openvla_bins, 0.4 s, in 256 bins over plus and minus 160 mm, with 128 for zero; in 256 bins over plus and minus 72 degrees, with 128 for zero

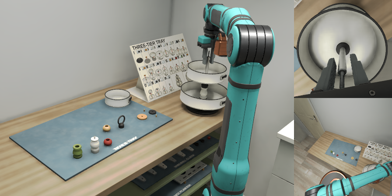R 289 -174 1544, -4 90 43, 94 -12 33, 28. Camera 1497, 4 -90 -43

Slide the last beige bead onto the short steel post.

128 112 120 128 128 128 65
